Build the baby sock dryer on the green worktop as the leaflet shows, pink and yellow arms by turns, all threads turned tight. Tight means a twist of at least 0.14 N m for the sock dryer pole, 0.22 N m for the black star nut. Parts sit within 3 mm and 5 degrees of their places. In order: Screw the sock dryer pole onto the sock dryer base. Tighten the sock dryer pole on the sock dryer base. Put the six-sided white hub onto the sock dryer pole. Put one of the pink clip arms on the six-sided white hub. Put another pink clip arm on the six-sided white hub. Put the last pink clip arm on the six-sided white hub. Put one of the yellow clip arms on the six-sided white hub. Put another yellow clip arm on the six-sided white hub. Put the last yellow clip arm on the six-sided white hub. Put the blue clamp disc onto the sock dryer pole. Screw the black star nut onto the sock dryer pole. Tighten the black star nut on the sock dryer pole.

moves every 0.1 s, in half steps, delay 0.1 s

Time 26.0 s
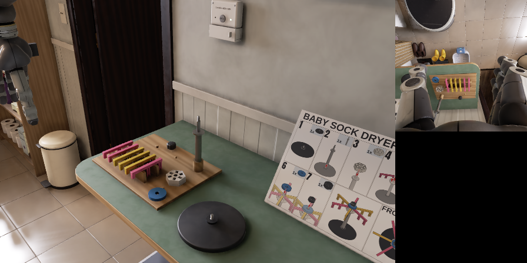C528 R385583445500600500438500579152t500408676i530590678m500590678r470590678e392468358

hold
B504500502
B515500506
B530500511
B543501516
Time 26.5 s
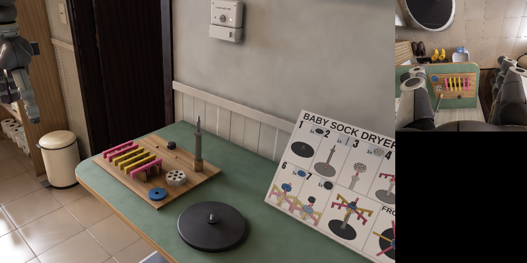C528 R386582448500600500437500578152t500408676i530590678m500590678r470590678e394468360

B551501520
B556501521
B556501521
R500500500 B551501520
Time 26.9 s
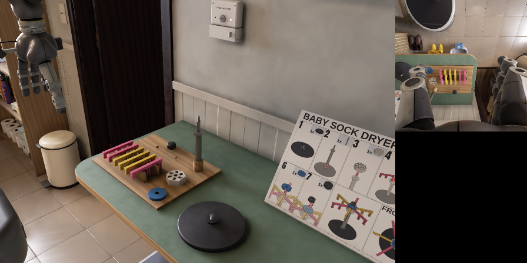C528 R397583466500600500432500573152t500408676i530590678m500590678r470590678e412468379

B542501516
B531500512
B516500505
hold
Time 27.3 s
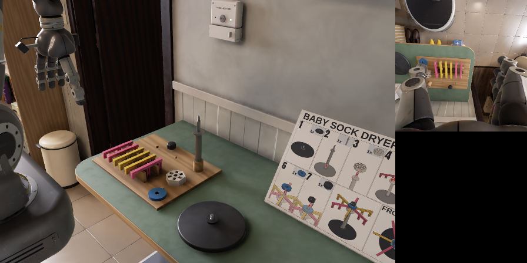C528 R402583476500600500429500571152t500408676i530590678m500590678r470590678e420468389

hold
hold
hold
hold
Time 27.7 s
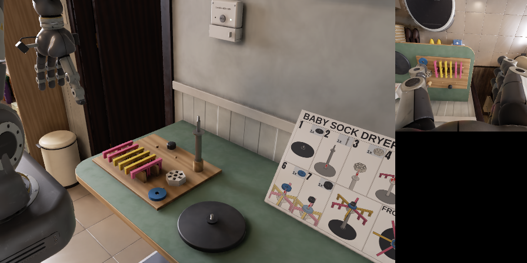C528 R402583475500600500429500571152t500408676i530590678m500590678r470590678e420468389

hold
hold
hold
hold
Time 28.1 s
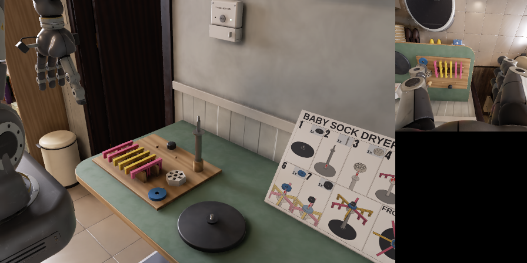C528 R402583475500600500429500571152t500408676i530590678m500590678r470590678e420468389

Ri500503499r500503499
Ri500513494r500513494
Ri500520490r500520490
Ri500528482r500528482
Ri500522485r500522485
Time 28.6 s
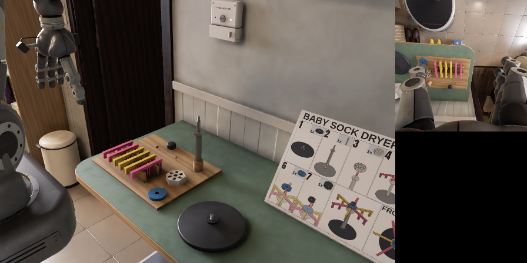C528 R402583475500600500429500571152t500408676i530601674m500590678r470601674e420468389

Ri500515489r500515489
Ri500508494r500508494
hold
Rt500501500m500499500
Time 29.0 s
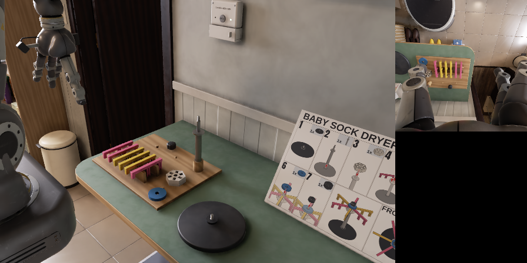C528 R402583475500600500429500571152t500407676i530624657m500590678r470625657e420468389

R515502502t500509500m500491500
R538508504t500512500m500488500
R573514507t500511500m500489500
R600520509501498502500t500509499m500490499
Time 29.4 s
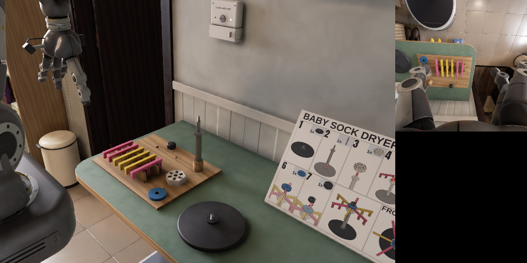C528 R408584476500600500429500571140t500417677i530623658m500580679r470623658e421468389

R616524513t500508499m500489499
R620524512502498501500t500507500m500489500
R620524512t500507500m500488500
R620524512502498501500t500507500m500487500
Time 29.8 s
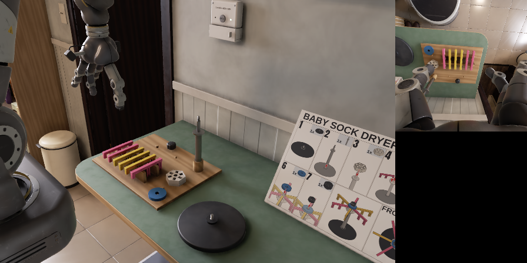C528 R437590479498600501428498569116t500426676i530623658m500566678r470623658e431471393

R618522513502498501500t500507500m500488500
R620524512502498499500t500508500m500488500
R620524512502498499500t500508499m500488500
R618524513502498501500t500509500m500488500
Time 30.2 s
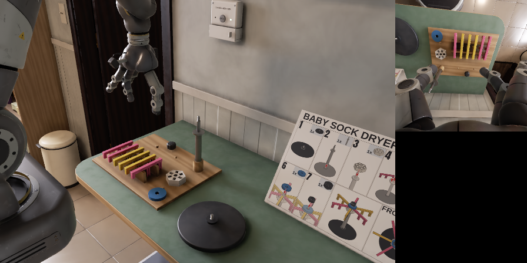C528 R460594481497600502427497568097t500433676i530623658m500553678r470623658e440474396

R615522511t500510500m500488500
R611522510502500499500t500510500m500488500
R596520510502500499500t500510500m500495500
R579516507502498499500t500509500m500495500
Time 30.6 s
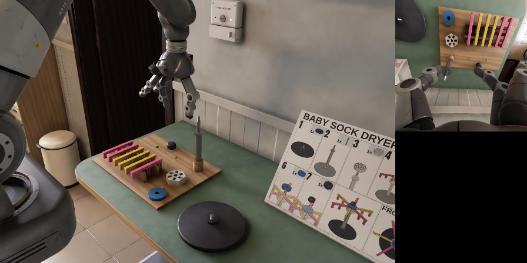C528 R485599484496600502426495567072t500443676i530623658m500539678r470623658e452482401

R558510507t500511500
R538506504t500512500
R519504503t500512500
R506502500t500503499i500501499m500493499r500501499
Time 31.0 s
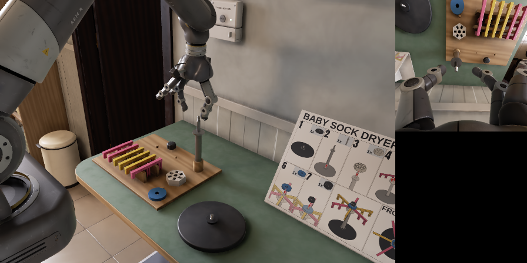C528 R497602485496600503426495567056t500457676i530623658m500536678r470623658e460488404

Rt500511498i500498502m500480495r500498502
Rt500503499i500501499m500496499r500501499
Rt500503500i500502498m500506501r500502498
hold
